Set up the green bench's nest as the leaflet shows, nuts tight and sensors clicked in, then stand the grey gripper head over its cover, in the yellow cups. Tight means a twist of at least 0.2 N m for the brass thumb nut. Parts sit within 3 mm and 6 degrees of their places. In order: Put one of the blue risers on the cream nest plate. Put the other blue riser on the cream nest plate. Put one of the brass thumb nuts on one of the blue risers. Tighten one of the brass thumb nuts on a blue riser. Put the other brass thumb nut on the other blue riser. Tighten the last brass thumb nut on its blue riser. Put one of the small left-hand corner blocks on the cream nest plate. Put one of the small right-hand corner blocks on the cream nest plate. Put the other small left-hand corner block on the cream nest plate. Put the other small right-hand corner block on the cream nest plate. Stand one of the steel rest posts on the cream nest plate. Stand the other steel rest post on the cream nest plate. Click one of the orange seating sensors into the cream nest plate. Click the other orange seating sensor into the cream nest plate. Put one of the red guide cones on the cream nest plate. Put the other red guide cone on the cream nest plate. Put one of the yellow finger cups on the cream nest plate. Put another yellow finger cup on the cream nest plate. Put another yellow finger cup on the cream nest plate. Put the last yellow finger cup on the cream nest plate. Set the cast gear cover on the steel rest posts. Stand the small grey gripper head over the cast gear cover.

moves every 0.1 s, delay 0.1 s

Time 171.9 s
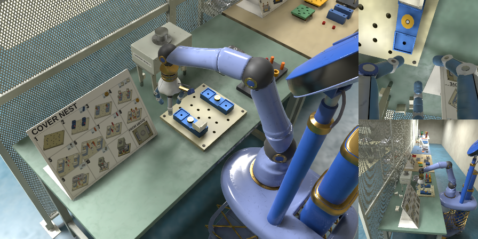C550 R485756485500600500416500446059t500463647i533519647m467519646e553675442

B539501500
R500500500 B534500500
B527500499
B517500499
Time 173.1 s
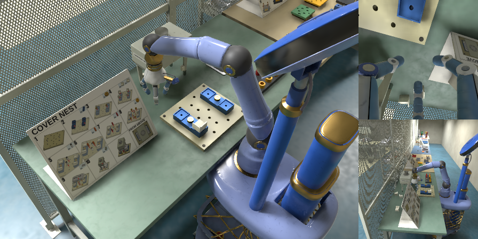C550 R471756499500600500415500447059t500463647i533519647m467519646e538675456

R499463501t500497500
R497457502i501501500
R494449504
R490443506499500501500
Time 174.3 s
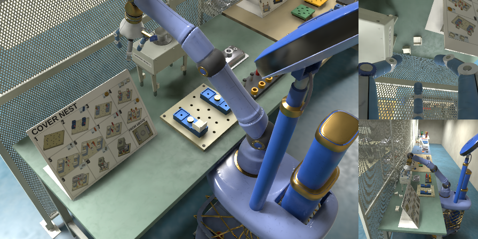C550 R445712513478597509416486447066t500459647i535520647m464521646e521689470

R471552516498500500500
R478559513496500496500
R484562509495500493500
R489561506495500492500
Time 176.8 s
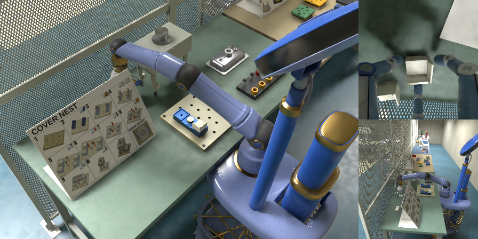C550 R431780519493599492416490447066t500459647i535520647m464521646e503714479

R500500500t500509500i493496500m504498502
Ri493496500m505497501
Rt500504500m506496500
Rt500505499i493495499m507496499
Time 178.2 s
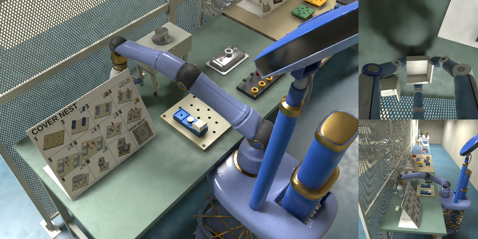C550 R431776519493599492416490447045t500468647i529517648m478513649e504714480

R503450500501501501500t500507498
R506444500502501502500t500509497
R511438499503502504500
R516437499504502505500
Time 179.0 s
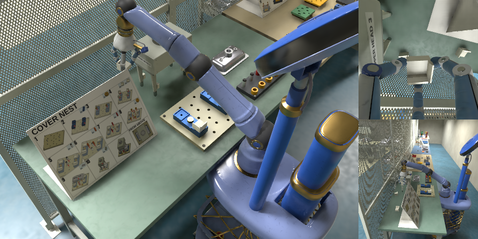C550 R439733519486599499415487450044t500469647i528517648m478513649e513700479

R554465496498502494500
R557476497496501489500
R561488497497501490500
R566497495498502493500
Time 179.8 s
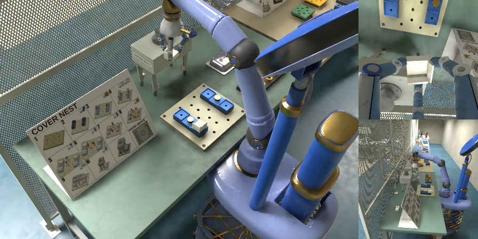C550 R490716516497600498410497456044t500469647i528517648m478513649e548673461

R545541497
R532544497501501498500
R520543499
R512538499
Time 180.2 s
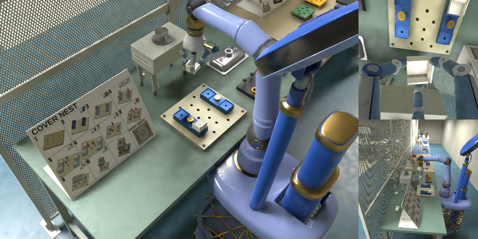C550 R509732515498600499409498458044t500469647i528517648m478513649e563669453

R506533499500501499500
R503527499
R501516500
hold
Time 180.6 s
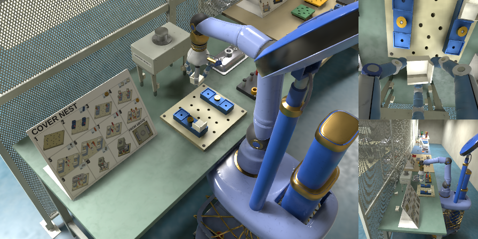C550 R513746515500600499409499459044t500469647i528517648m478513649e564669453

hold
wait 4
R500500501
hold
hold
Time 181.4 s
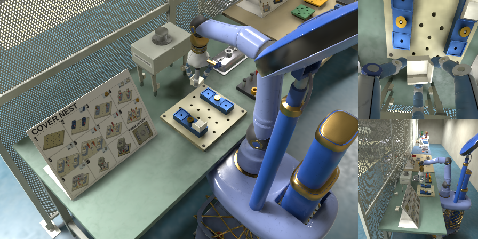C550 R513748515500600500409500459044t500469647i528517648m478513649e564669453

hold
B500503500
B500510500
R499499499 B501521500
B501532500
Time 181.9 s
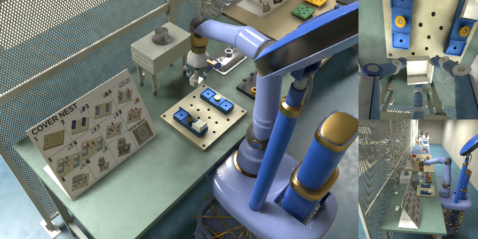C550 R512748514500600499409499459044t500469647i528517648m478513649e563669452

B500540500
B500546500
B500548500
B500548500
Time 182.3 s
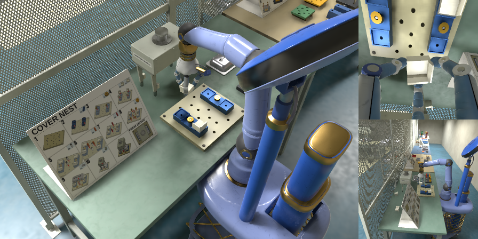C550 R501748503500600500409500459044t500469647i528517648m478513649e552669441

B500543500
B501537500
B501529500
B500517500
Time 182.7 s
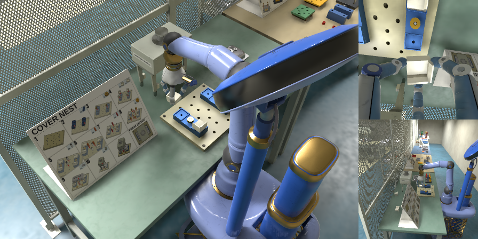C550 R488748490500600500409500459044t500469647i528517648m478513649e539669428

hold
R501500501
hold
hold
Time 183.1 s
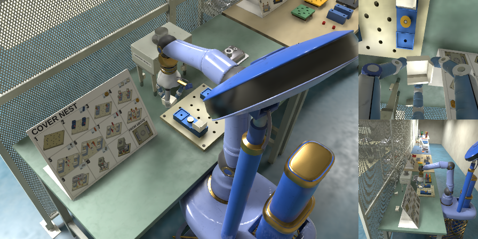C550 R485748487500600500409500459044t500469647i528517648m478513649e536669425

hold
hold
R511512503499503502500
R523525506497507504500
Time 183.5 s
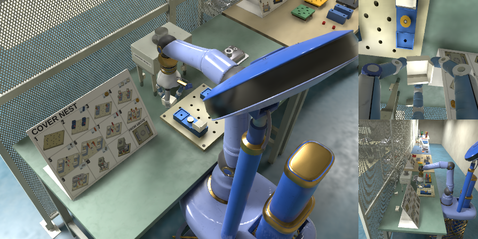C550 R485748487500600500409500459044t500469647i528517648m478513649e536669425

R530535507495509505500
R527536507495509505500
R517528504497506504500
R507515502
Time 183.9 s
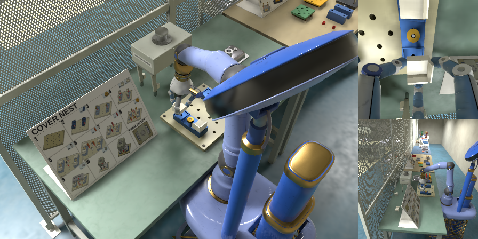C550 R495761489493600494405492469044t500469647i528517648m478513649e537669427

R501506500
hold
hold
hold
hold
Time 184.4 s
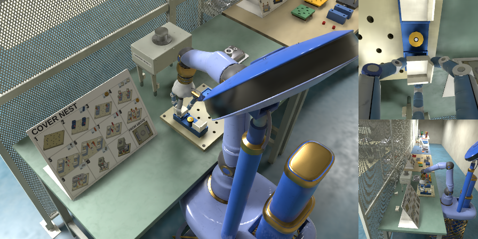C550 R497765490491599494405490471044t500469647i528517648m478513649e536669427

R502502501500499501500
R503504501500498503500
R503506501
R501506501
R500506500
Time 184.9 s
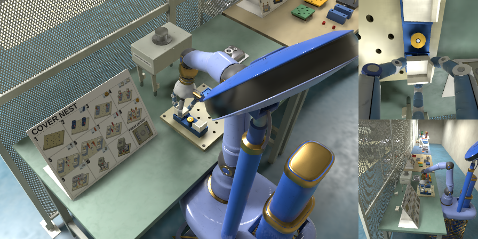C550 R497766490489599493406487470044t500469647i528517648m478513649e536669428

R500506500
R500504500
hold
hold
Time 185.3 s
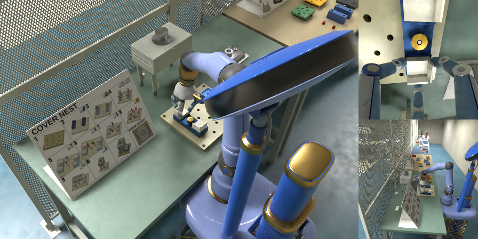C550 R498769490489599493406487469044t500469647i528518648m477513649e535670429

hold
hold
hold
R500500499
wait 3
Rt500501500i497497499m503498499
Rt500499500i499500500m501500500
Ri501501500m499500500
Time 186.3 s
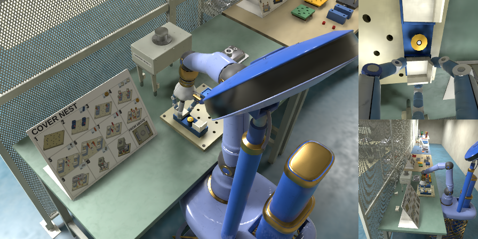C550 R497769490489599493406487470044t500469647i528518648m477513649e535670428

Rt500499500i502501500m499501500
Rt500498500i502501500m498501500
Rt500497500i503501500m497502500
Rt500492500i506502499m492505498
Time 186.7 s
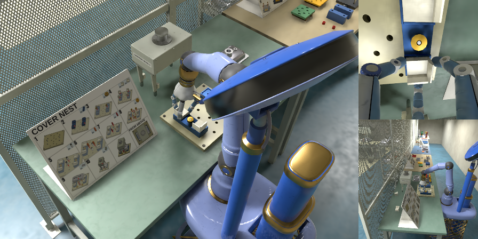C550 R497769490489599493406487469048t500467647i530519648m476514650e535670428

Rt500495500i503501499m491506498
Rt500498500i501500499m493504498
Rt500502499i499499499m497501498
R500496500t500502500
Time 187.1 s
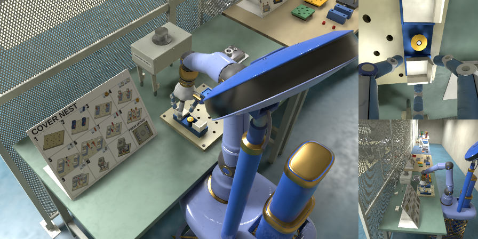C550 R497769490489599493406487469061t500461647i534520647m468519648e535670428

R500490500t500501500
R501484500
R501479500
R494469498501498499500
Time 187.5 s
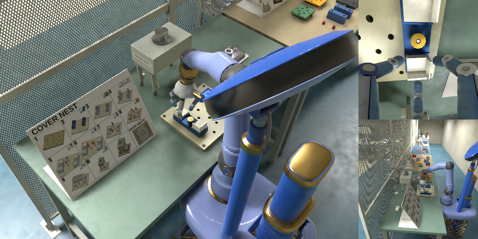C550 R498766490489599493406487469059t500462647i533519647m467519646e537669427

R483458494502496497500
R472450491503494495500
R465449488504492493500m501500500
R465455488504492493500
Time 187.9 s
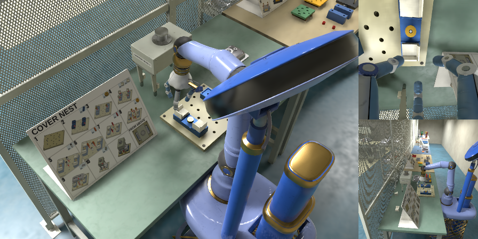C550 R493752489492600495406491466059t500462647i533519647m467519646e540669424

R471465490503494495500
R481477494
R491490497
hold
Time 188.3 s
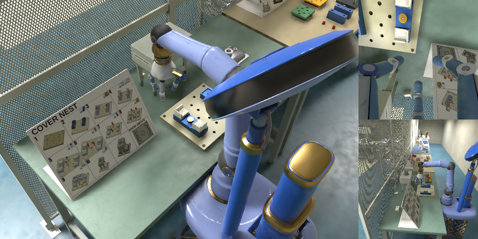C550 R480734484500600500410500457059t500462647i533519647m468519646e536669424

hold
hold
B500496500
B502486500
B503473500
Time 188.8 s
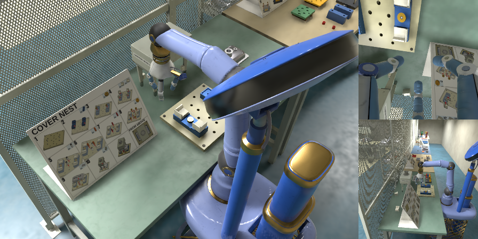C550 R479733484500600500410500457059t500462647i533519647m468519646e536669425

B504467500
B503472500
B502486500
hold
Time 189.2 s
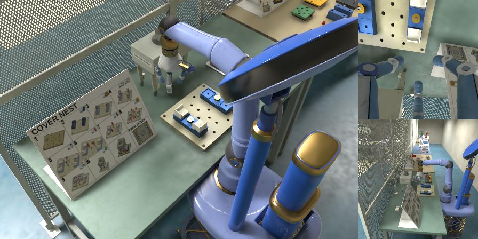C550 R487733494500600500410500457059t500462647i533519647m468519646e543669434

hold
hold
hold
hold
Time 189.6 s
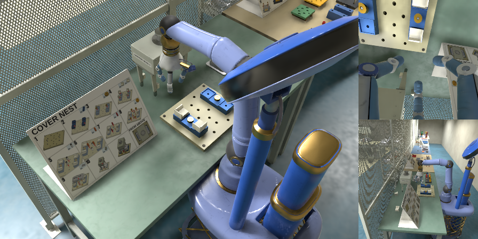C550 R487733494500600500410500457059t500462647i533519647m468519646e544669435

R491492506500502500500t500498500i502501500m498501500
R481485513501503501500
R472482518501505501500
R469481520501506501500
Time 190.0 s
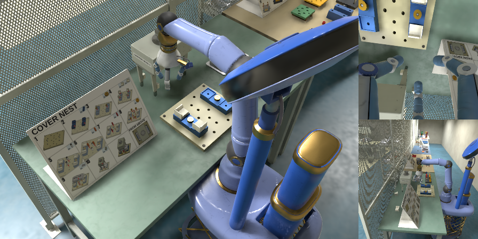C550 R483730496499600500409500459062t500461647i534520647m467519646e540670437

R465482523501506502500
R460484526502507502500
R458488528503508502500
R457493529503508503500
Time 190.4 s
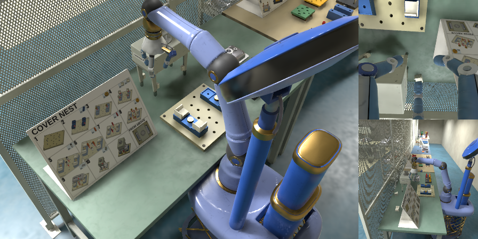C550 R469723506498600502406499467063t500461647i534520647m466520646e526674446

R457499529503508504500
R457506529504508504500
R458514528505508503500
R459521527506508503500
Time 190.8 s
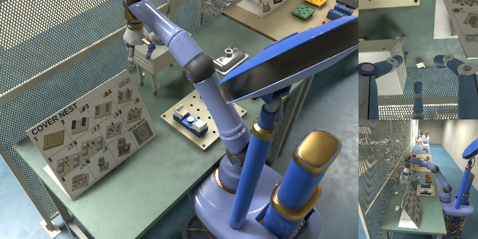C550 R452722517495600507403497478063t500461647i534520647m466520646e509686459

R462527525506508503500
R466531524506507504500
R468536523506506504500
R471538522506506504500
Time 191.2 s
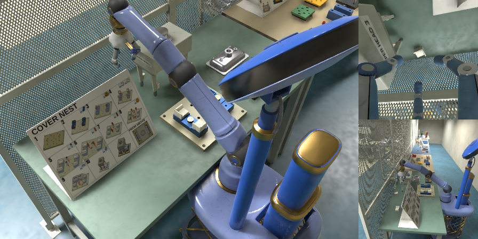C550 R436733527493599515401495488063t500461647i534520647m466520646e497702469

R476540520506506503500
R483541519504505502500
R490539517502504502500
R495536515501503501500
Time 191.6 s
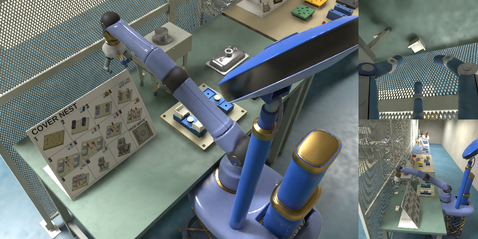C550 R427747535491597521400492495063t500461647i534520647m466520646e492711472

R499530510501501500500
R501526507500499499500
R502520505499498499500
R502515505498497498500
